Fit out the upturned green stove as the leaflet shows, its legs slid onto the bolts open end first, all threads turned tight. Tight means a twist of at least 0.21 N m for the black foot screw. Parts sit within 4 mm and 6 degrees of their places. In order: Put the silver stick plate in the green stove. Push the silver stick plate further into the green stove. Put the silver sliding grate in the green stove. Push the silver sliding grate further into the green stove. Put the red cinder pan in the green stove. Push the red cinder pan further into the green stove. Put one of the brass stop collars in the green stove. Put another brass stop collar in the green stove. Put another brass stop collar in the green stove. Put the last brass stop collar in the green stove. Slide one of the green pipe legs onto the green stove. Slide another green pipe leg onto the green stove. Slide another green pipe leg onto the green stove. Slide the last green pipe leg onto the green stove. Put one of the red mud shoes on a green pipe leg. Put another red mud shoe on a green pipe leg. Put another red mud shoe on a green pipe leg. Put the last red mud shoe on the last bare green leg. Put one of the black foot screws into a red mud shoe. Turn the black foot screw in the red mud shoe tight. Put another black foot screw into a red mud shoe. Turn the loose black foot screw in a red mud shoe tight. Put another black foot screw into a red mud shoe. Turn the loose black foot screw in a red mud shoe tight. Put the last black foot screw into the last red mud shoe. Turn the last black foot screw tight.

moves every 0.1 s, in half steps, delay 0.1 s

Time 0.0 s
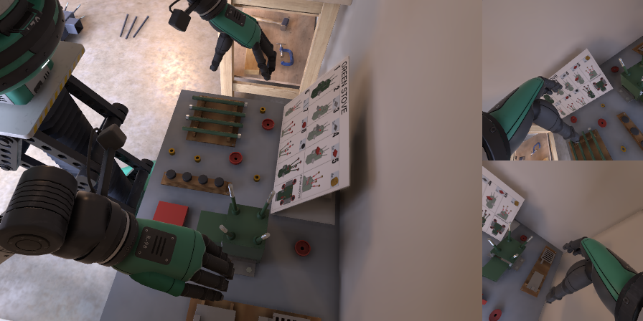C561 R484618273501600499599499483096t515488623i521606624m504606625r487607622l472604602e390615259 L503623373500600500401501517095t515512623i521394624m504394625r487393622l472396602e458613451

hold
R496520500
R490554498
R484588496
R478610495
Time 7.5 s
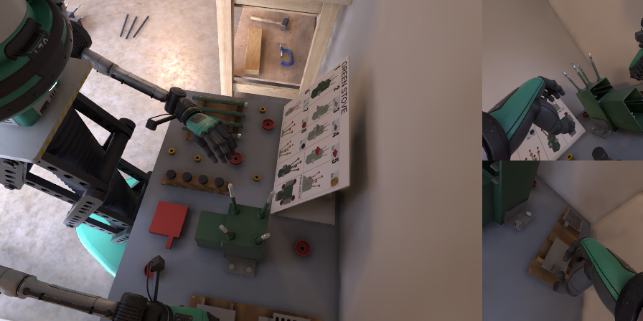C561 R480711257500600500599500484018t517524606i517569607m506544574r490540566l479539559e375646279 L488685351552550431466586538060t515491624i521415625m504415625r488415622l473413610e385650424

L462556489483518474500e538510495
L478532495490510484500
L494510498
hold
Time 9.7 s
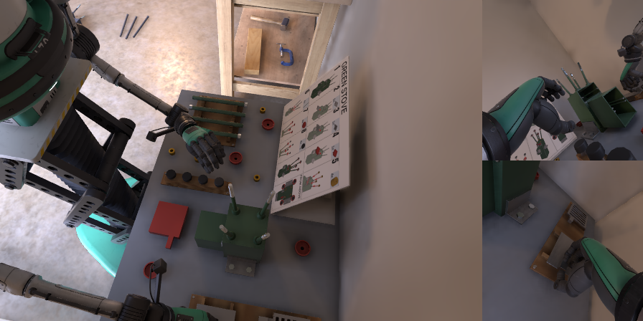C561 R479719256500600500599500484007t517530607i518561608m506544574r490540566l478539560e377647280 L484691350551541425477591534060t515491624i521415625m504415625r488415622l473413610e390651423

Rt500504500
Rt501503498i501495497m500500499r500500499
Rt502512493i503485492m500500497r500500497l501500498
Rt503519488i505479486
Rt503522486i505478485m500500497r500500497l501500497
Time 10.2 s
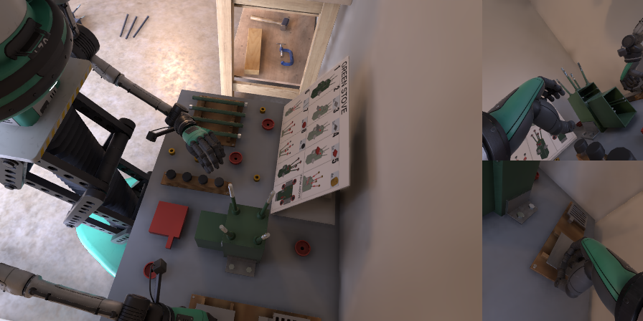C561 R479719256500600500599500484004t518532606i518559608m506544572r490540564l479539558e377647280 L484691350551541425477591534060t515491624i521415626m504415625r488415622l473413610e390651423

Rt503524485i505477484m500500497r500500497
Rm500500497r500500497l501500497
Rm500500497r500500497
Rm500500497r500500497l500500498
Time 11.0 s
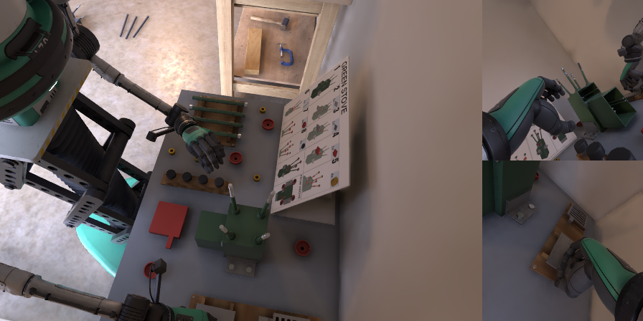C561 R479719256500600500599500484004t518533607i518559609m506544566r491541558l480537557e377647280 L484691350551541425477591534060t515491624i521415626m504415625r488415622l473413610e390651423

Rl502498504
hold
Rl502498504
hold
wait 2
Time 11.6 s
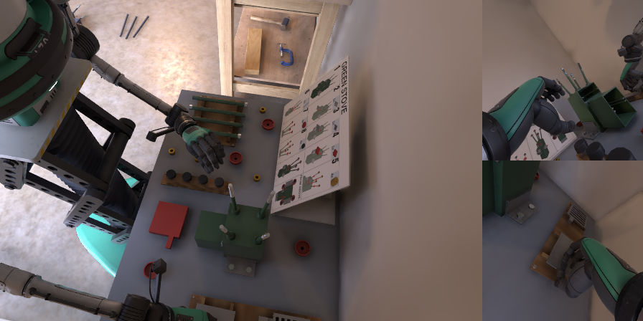C561 R479719256500600500599500484004t518533607i518559609m506544565r491541558l482534562e377647280 L484691350551541425477591534060t515491624i521415626m504415625r488415622l473413610e390651423

hold
R500482500
R496462502
R478448515500502500500
R453446533500502498500
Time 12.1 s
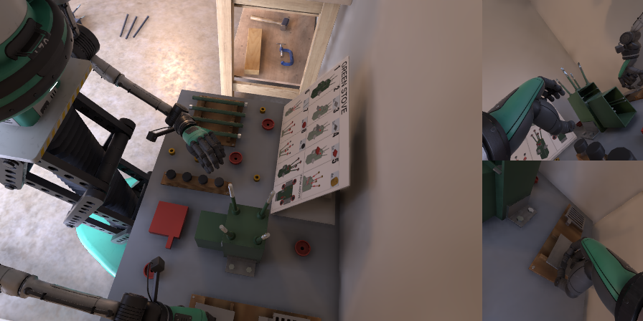C561 R477712258500600500599500483003t518533607i518559609m506544565r491541558l482534562e373646280 L484691350551541425477591534060t515491624i521415626m504415625r488415622l473413610e390651423

R424464554500502496500
R404488569500502496500
R402500583500502496500e402478575
R413502591500504496500e412472583
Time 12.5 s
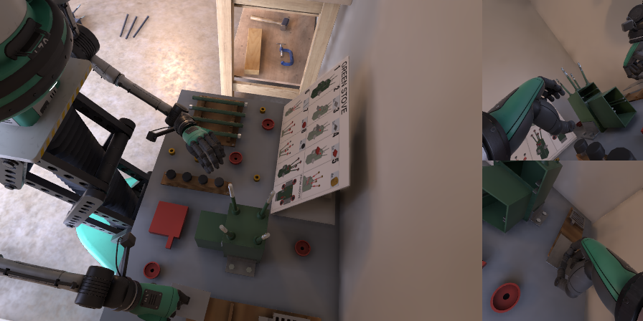C561 R456708274503600499598497481003t518533607i518559609m506544565r491541558l482534562e352642291 L484691350551541425477591534060t515491624i521415626m504415625r488415622l473413610e390651423

R431502602e428466562
R449502615500502498500e445466540
R470502623500502496500e463476535
R486502624500502496500e481490537
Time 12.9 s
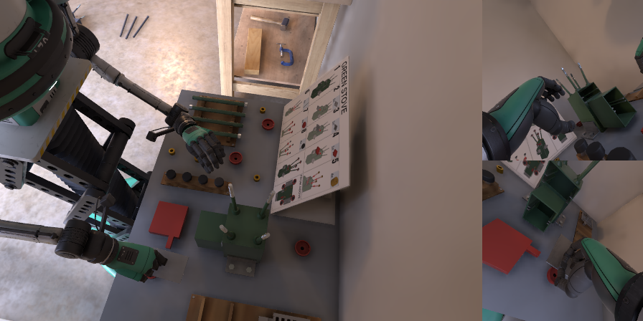C561 R447709296505600499598495480003t518533607i518559609m506544565r491541558l482534562e339636302 L484691350551541425477591534060t515491624i521415626m504415625r488415622l473413610e390651423

R503502618500502496500e501504532
R517502602500502496500e517514522
R530500557e528520493
R534500515e533522471
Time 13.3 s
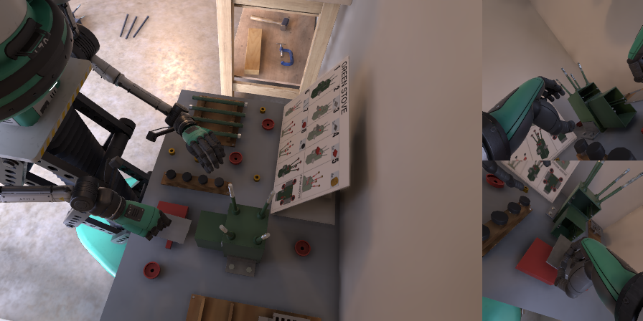C561 R451710317508600498597492478003t518533607i518559609m506544565r491541558l482534562e342638307 L484691350551541425477591534060t515491624i521415626m504415625r488415622l473413610e390651423

R522500495e523514473
Re508506490
R500498500
hold
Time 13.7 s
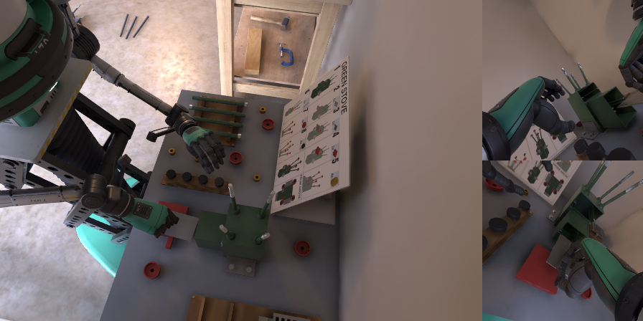C561 R453710316507600499597492478003t518533607i518559609m506544565r491541558l482534562e345640304 L484691350551541425477591534060t515491624i521415626m504415625r488415622l473413610e390651423

R500498500
hold
hold
R500500498
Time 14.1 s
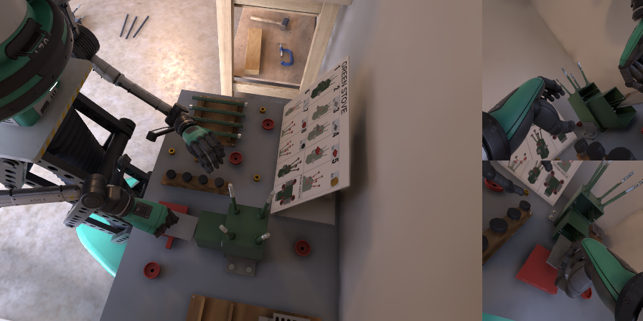C561 R453710316507600499597492478003t518533607i518559609m506544565r491541558l482534562e345640304 L484691350551541425477591534060t515491624i521415626m504415625r488415622l473413610e390651423

hold
R500498498
hold
hold
R500500502500498502500
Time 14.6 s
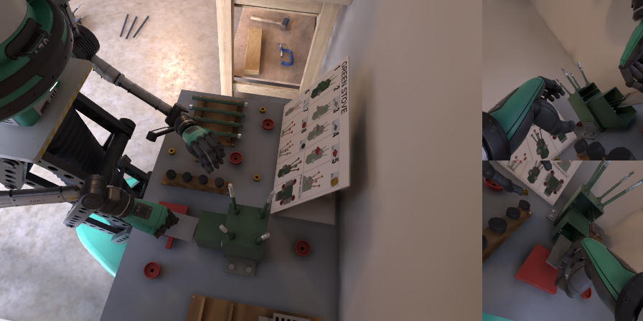C561 R453710316507600499597492478003t518533607i518559609m506544565r491541558l482534562e345640303 L484691350551541425477591534060t515491624i521415625m504415625r488415622l473413610e390651423

R500500504502494502500
R500498502502494502500
hold
hold
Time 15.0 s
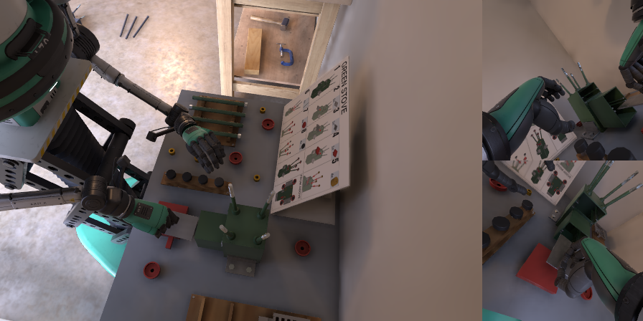C561 R452710316506600500598494481003t518533607i518559609m506544565r491541558l482534562e346640301 L484691350551541425477591534060t515491624i521415626m504415625r488415622l473413610e390651423

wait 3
R502498502
hold
R500498502
hold
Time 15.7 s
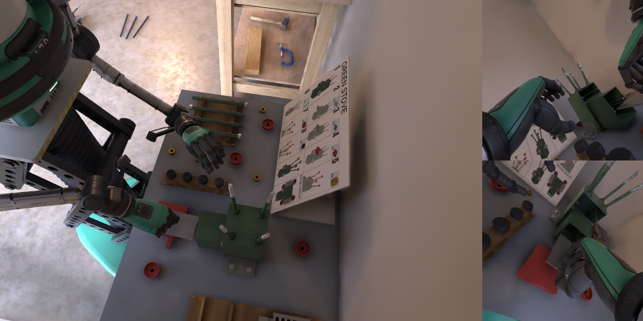C561 R453710317506600500598494481003t518533607i518559609m506544565r491541558l482534562e346641301 L484691350551541425477591534060t515491624i521415626m504415625r488415622l473413610e390651423

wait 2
R502498498
R506500498502500498500
R508500498
R510498498
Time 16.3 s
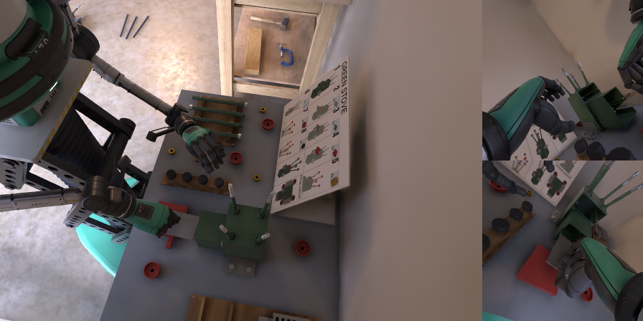C561 R454710317507600501598494481003t518533607i518559609m506544565r491541558l482534562e347641301 L484691350551541425477591534060t515491624i521415626m504415625r488415622l473413610e390651423

R510498498
R510498500
R510498500500498500500
R510498498500496500500
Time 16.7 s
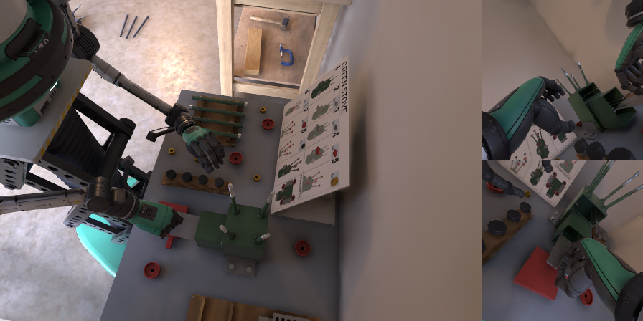C561 R456710316506600501598494482003t518533607i518559609m506544565r491541558l482534562e349642300 L484691350551541425477591534060t515491624i521415626m504415625r488415622l473413610e390651423

R510500496500494498500
R510500494500494498500
R510498494500496500500
R510498494500496500500
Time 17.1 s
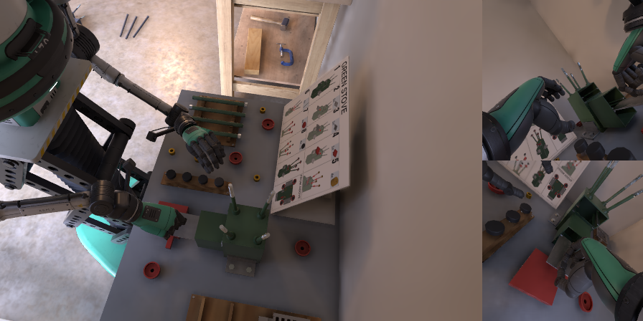C561 R458710315507600501599494486003t518533607i518559609m506544565r491541558l482534562e351643297 L484691350551541425477591534060t515491624i521415626m504415625r488415622l473413610e390651423

R510498496
R510498498
R510498498
R510498498
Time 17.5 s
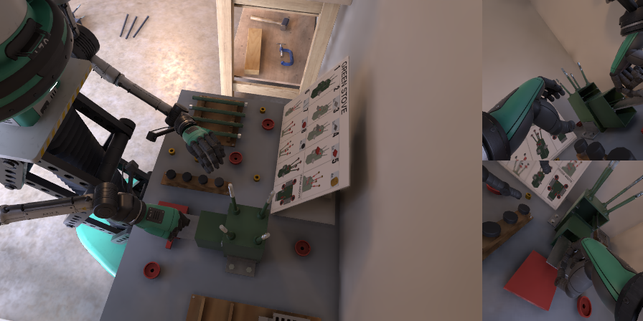C561 R460710314507600501599494487003t518533607i518559609m506544565r491541558l482534562e353644295 L484691350551541425477591534060t515491624i521415626m504415625r488415622l473413610e390651423

R510498498
R510498498
R510498500
R508500500
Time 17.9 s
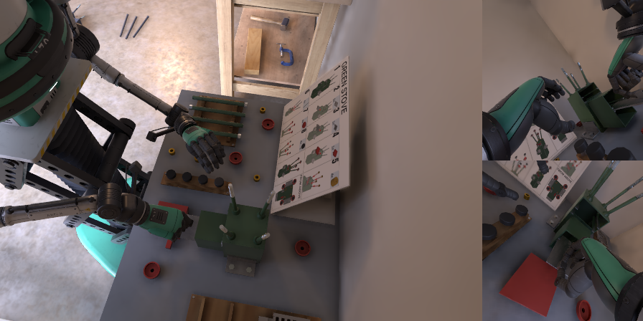C561 R463710314507600501599494487003t518533607i518559609m506544565r491541558l482534562e355645295 L484691350551541425477591534060t515491624i521415626m504415625r488415622l473413610e390651423

hold
hold
hold
Rt501512493i502487492l499500500
Rt501500500i500499500l500501500
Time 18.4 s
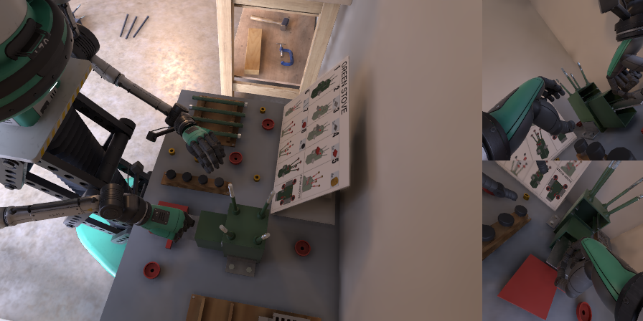C561 R463710314507600501599494487003t518533607i518559609m506544565r491541558l481534562e355645295 L484691350551541425477591534060t515491624i521415626m504415625r488415622l473413610e390651423

Rt500499500i500501500l501500500
Rt500498500i500502500l501500500
Rt500497500i500502499
Ri500503499
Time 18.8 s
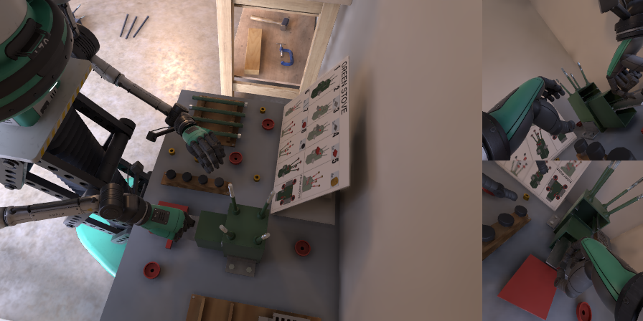C561 R463710314507600501599493487006t518531607i518561609m506544565r491541558l481534562e355645295 L484691350551541425477591534060t515491624i521415626m504415625r488415622l473413610e390651423

Rt499493500i499509499m500500504r500500502l500502499
Rt499495500i499507499m500500506r500500504l499502499
Rt499497499m500500506r500499503
Rm500500505l499503499
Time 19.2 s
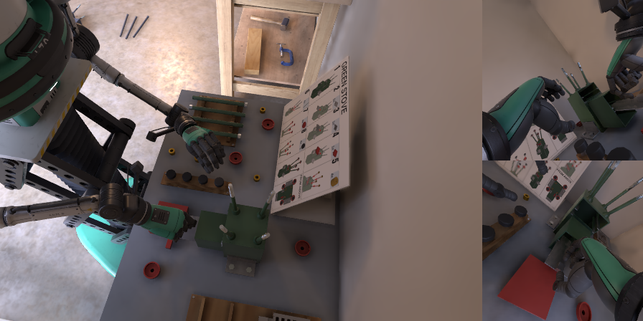C561 R463710314507600501599493487016t518525607i517569608m506544570r491541561l480536561e355645295 L484691350551541425477591534060t515491624i521415625m504415625r488415622l473413610e390651423

Rr499500502
Rm500500502r499500502
Rm500500501l500501500
Rm500500501r500500502
Rr500500502
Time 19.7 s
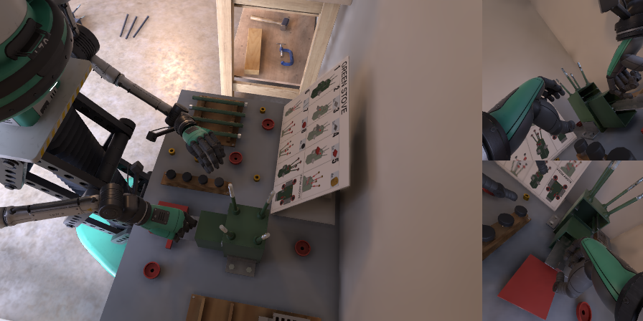C561 R463710314507600501599493487016t517525606i517569608m506543574r490540563l479539560e355645295 L484691350551541425477591534060t515491624i521415626m504415625r488415622l473413610e390651423

R500492500r500500502
R500482500r500500502
R488476502
R464478505498502496500
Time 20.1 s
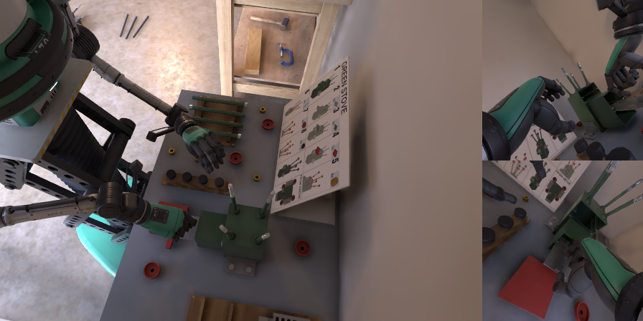C561 R462707314507600501599493487016t517525606i517569608m506544574r490540566l479539560e354644295 L484691350551541425477591534060t515491624i521415625m504415625r488415622l473413610e390651423

R442486510498502492500
R430492514496502490500
R436506512496504492500e439458528
R454522507498504494500e463472519
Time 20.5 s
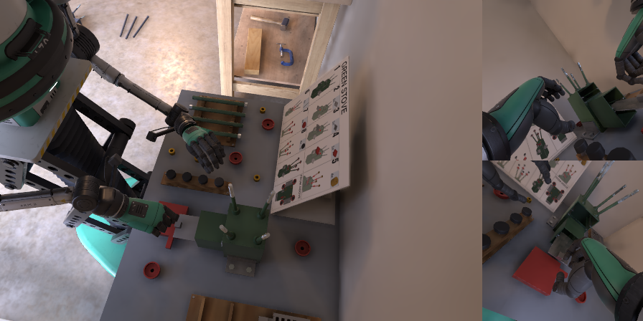C561 R449706316513599498598487485016t517525606i517569608m506544574r490540566l479539560e340636300 L483691350551541425477591534060t515491624i521415626m504415625r488415622l473413610e390651423

R474534505e488490502
R492542502e506504496
R504540500e516512502
R510536500e518516505
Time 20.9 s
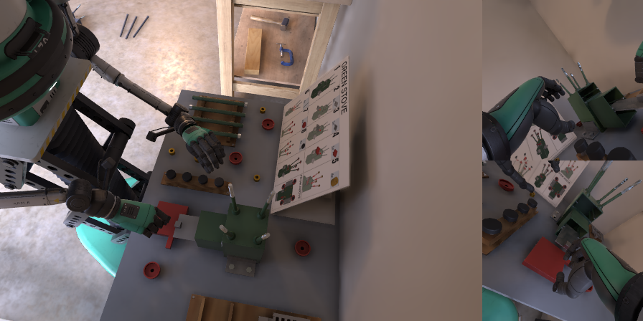C561 R446714317514599498598486484016t517525606i517569608m506544574r490540566l479539560e340636301 L484691350551541425477591534060t515491624i521415625m504415625r488415622l473413610e390651423

R518526497
R526510495
R532502495
R534500495
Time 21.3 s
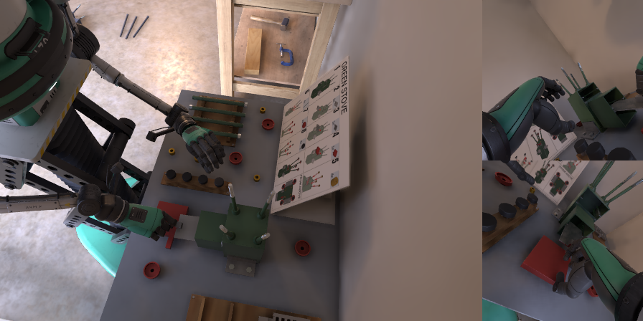C561 R451717316515599498598485484016t517525606i517568608m506544574r490540566l479539560e345639300 L483691350551541425477591534060t515491624i521415626m504415625r488415622l473413610e390651423

R532500495
R528500495
R518500497
hold
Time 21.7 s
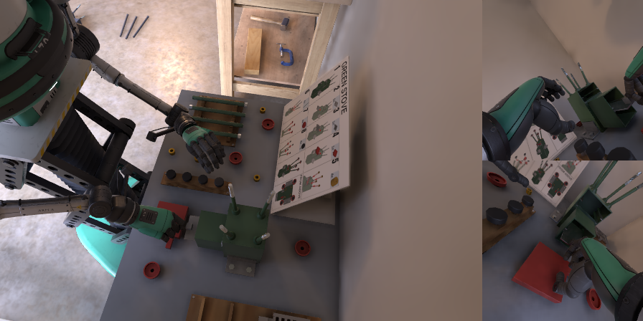C561 R457717315514599498598486484016t517525606i517569608m506544574r490540566l479539560e349642299 L484691350551541425477591534060t515491624i521415626m504415625r488415622l473413610e390651423

hold
hold
R502500498
R506500498
R508500498
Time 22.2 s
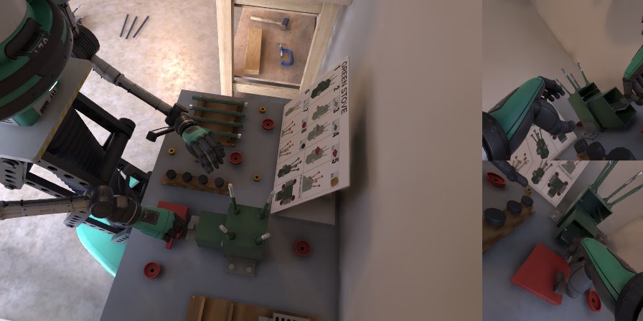C561 R458717315514599498598486484016t517525606i517569608m506544574r490540566l479539560e350642299 L484691350551541425477591534060t515491624i521415626m504415625r488415622l473413610e390651423

R510500500500500498500
R510500500i500499500
R510500498
R512500498
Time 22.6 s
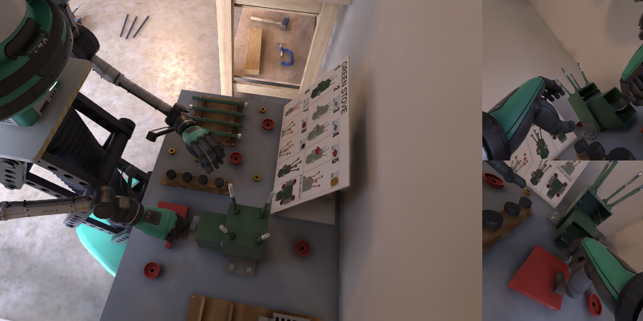C561 R459717315516599498597484484015t517525606i517567608m506544574r490540566l479539560e351643299 L483691350551541425477591534060t515491624i521415626m504415625r488415622l473413610e390651423

R500500500i500502500
hold
R500502500i500502500
hold
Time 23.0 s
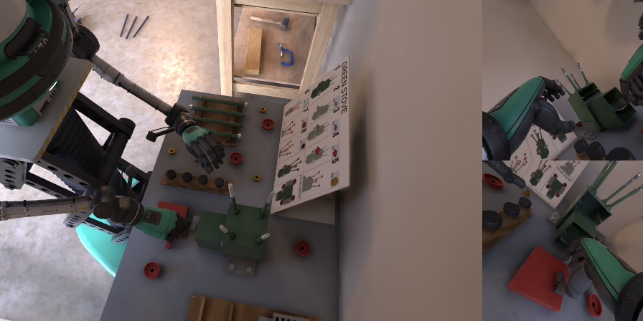C561 R459717315516599498597484484016t517525606i517568608m506544574r490540566l479539560e350643299 L484691350551541425477591534060t515491624i521415626m504415625r488415622l473413610e390651423

hold
hold
R482492495t499498500i499503500
R463484481t499495500i499507500
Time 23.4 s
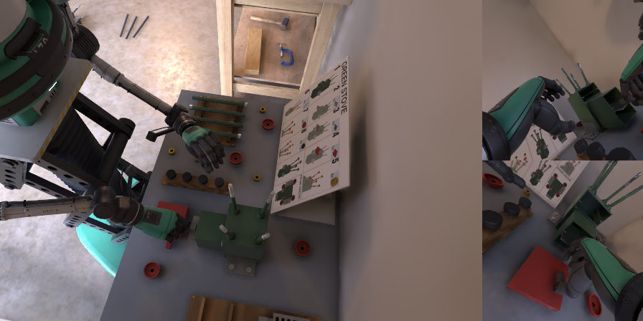C561 R457716314515599498598485484018t517524606i517570608m506544574r490540566l479539560e349642299 L484691350551541425477591534060t515491624i521415626m504415625r488415622l473413610e390651423

R464478443i499505500
R481478408500500502500
R519480397
R557486402500498502500i500499500
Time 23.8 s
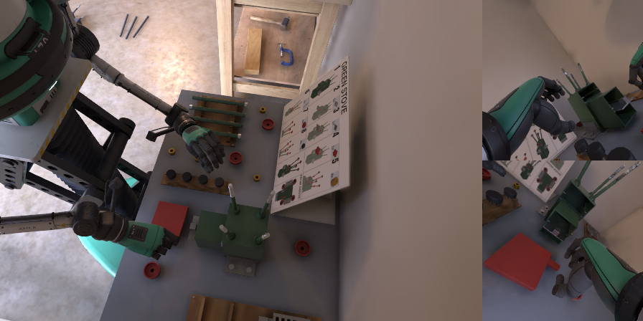C561 R455712298515599498598485484024t516520606i516574608m506544574r490540566l479539560e346637284 L483691350552541425477591534060t515491624i521415626m504415625r488415622l473413610e390651423

R588490417
R602494433500500502500
R606494441
R606494441500500502500
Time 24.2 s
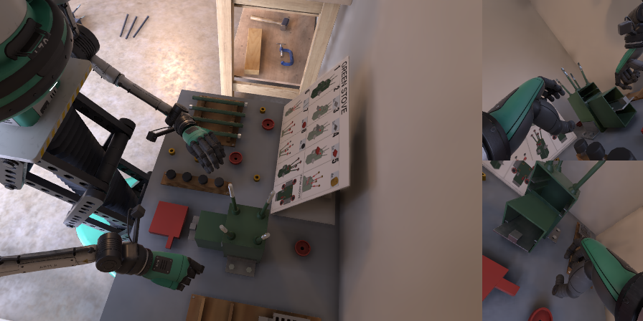C561 R476710282513599498598486485023t516520606i516573608m506544574r490540566l479539560e366639271 L484691350551541425477591534060t515491624i521415626m504415625r488415622l473413610e390651423

R608494441
R608492441
R608494441500500500500
R608494443500500502500
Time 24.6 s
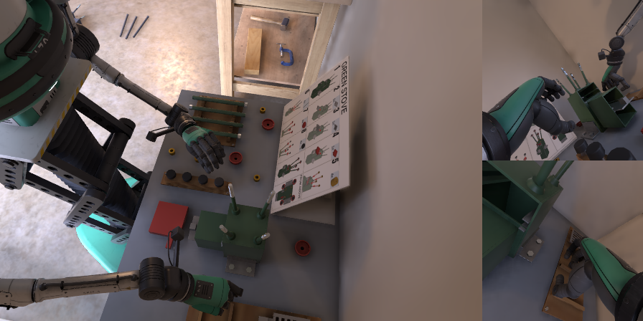C561 R499709268512599498598488485023t516520606i516573608m506544574r490540566l479539560e389639266 L484691350552541425477591534060t515491624i521415626m504415625r488415622l473413610e390651423

R608494443
R601498447
R571514462
R538528483
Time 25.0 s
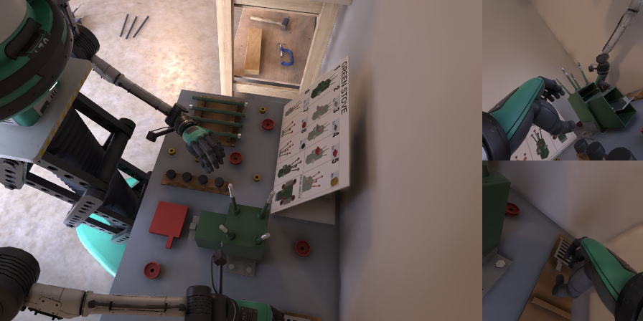C561 R521710256511599499598489484023t516520606i516573608m506544574r490540566l479539560e411635267 L484691350551541425477591534060t515491624i521415626m504415625r488415622l473413610e390651423

R512522496
hold
R498502502
hold
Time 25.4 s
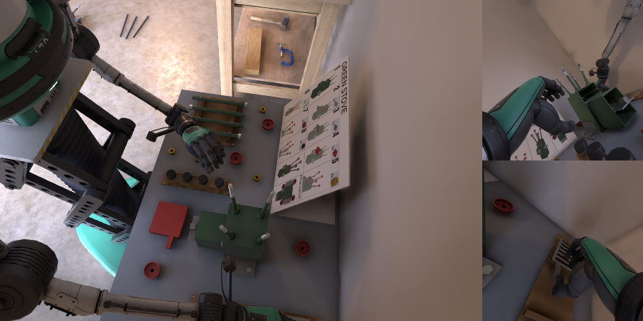C561 R521712256511599498598488484023t516520606i516573608m506544574r490540566l479539560e415635269 L484691350551541425477591534060t515491624i521415626m504415625r488415622l473413610e390651423

R500504500
R496514500
R492524498500502500500
R492530498
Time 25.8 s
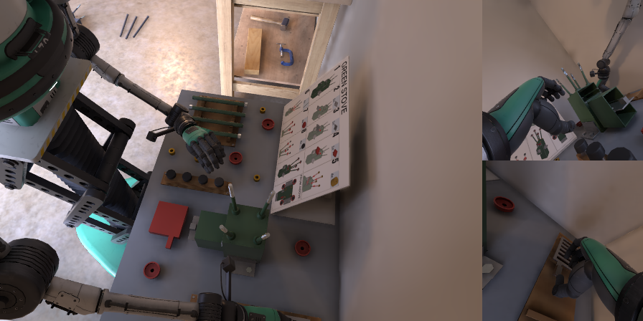C561 R520716256511599498598488484023t516520606i516573608m506544574r490540566l479539560e415635270 L484691350551541425477591534060t515491624i521415626m504415625r488415622l473413610e390651423

R496526500
R498516500
hold
R500500500
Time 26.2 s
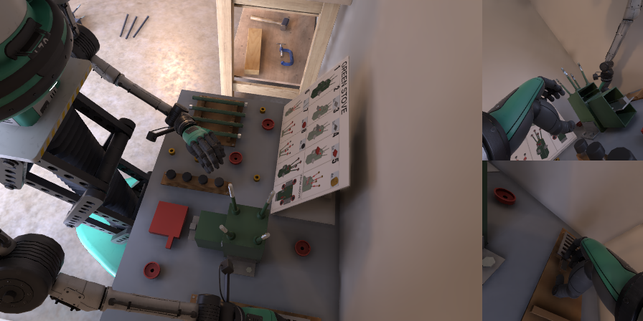C561 R520719256511599498598488484023t516520606i516573608m506544574r490540566l479539560e417636272 L484691350551541425477591534060t515491624i521415625m504415625r488415622l473413610e390651423

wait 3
R500500502
R498500502
hold
hold
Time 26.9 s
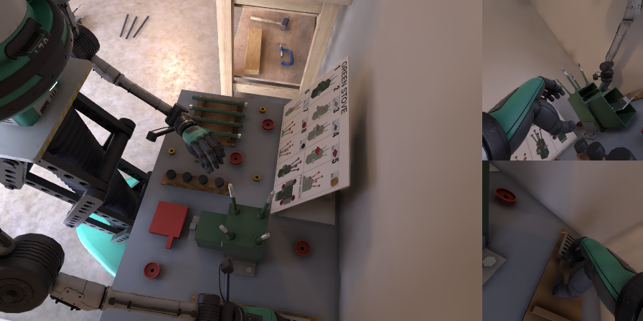C561 R520719256511599498598488484023t516520606i516573608m506544574r490540566l479539560e416636272 L484691350551541425477591534060t515491624i521415626m504415625r488415622l473413610e390651423

hold
Rt501505500i501495500
hold
Ri501495500
Rt500502500i500495500
Rt500502500i500495500
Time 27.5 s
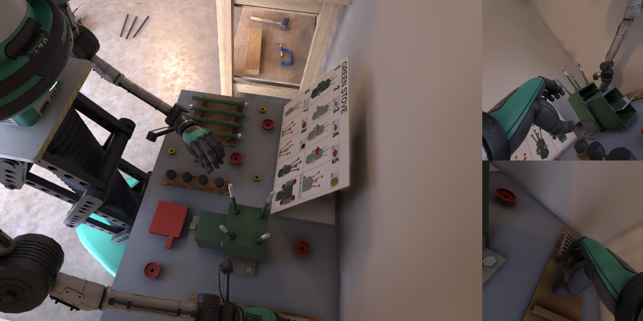C561 R520719256511599498598488484015t517525606i517567608m506544574r490540566l479539560e416636272 L484691350551541425477591534060t515491624i521415626m504415625r488415622l473413610e390651423

R500500500t500502500i500498500
Rt500503500i500501500
Rt500503500
Rt500504500
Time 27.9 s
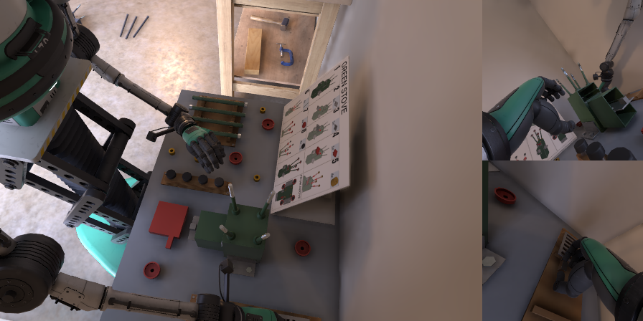C561 R520719256511599498598488484011t517529606i517566608m506544574r490540566l479539560e416636272 L484691350551541425477591534060t515491624i521415626m504415625r488415622l473413610e390651423

hold
Rt500503500
Rt501502498i501496498l500500499
Rt501511494i502487494m500500498r500500497l500500498
Rt503519490i504480489m500500497l501500497
Rt502522488i504479488m500500497r500500497
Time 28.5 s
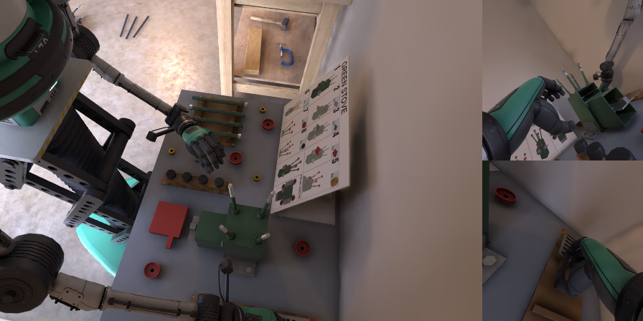C561 R520719256511599498598488484008t518531606i518565607m506544573r490540565l478539559e416636272 L484691350551541425477591534060t515491624i521415626m504415625r488415622l473413610e390651423

Rt503523487m500500497r500500497l501501497
Rt503524486i505478487m500500497r500500497
Rm500500497r500500497l501500498
Rm500500497r500500497l500500498
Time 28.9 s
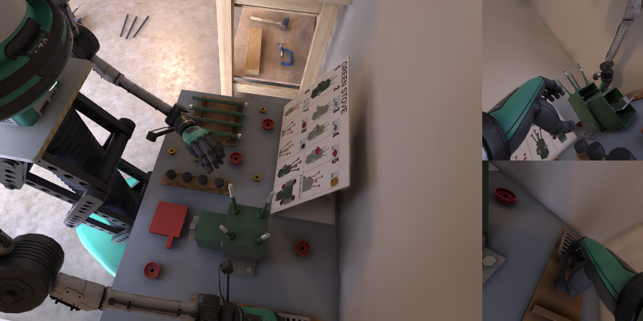C561 R520719256511599498598489484007t517532607i518564608m506544569r490540561l479540555e417636272 L484691350551541425477591534060t515491624i521415626m504415625r488415622l473413610e390651423

Rl502497503
hold
Rl502498504
Rl502498504
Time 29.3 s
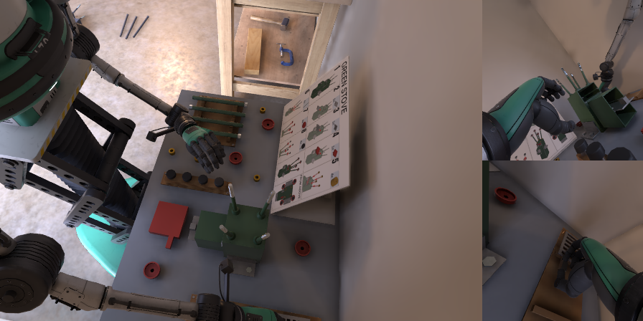C561 R520719256511599498598489484007t517532607i518564608m506544567r490540559l480537558e417636272 L484691350551541425477591534060t515491624i521415626m504415625r488415622l473413610e390651423

Rl502498504
Rl502498504
hold
hold
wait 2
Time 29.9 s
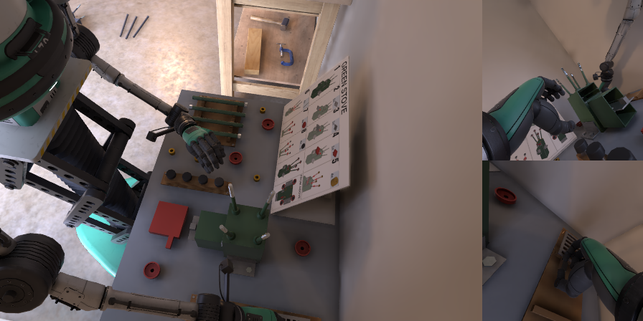C561 R520719256511599498598489484007t518532607i518564608m506544567r490540559l481534562e417636272 L484691350551541425477591534060t515491624i521415626m504415625r488415622l473413610e390651423

R500480500
R496460502
R476442511
R449436523500502498500
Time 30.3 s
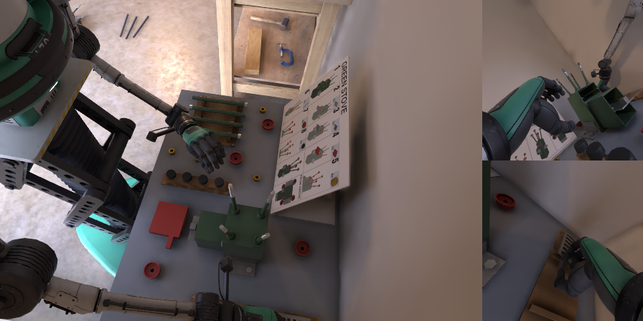C561 R516710258511599498598489483007t518532607i517564608m506544567r490540559l481534562e410636268 L484691350551541425477591534060t515491624i521415626m504415625r488415622l473413610e390651423

R417450536498502498500e393508467
R393468549498502498500e383504477
R382478555498504500500e380502489
R382480555498504500500
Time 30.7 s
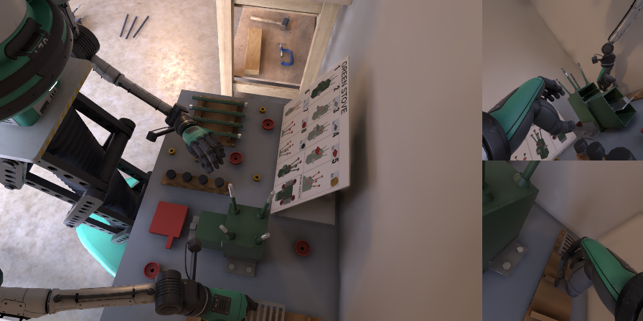C561 R497704267512599496597488481007t518532607i517564608m506544567r490540559l481534562e385638263 L484691350551541425477591534060t515491624i521415626m504415625r488415622l473413610e390651423

R381482553498502500500
R381480553498502498500
R382480555498502500500
R382480557496502500500
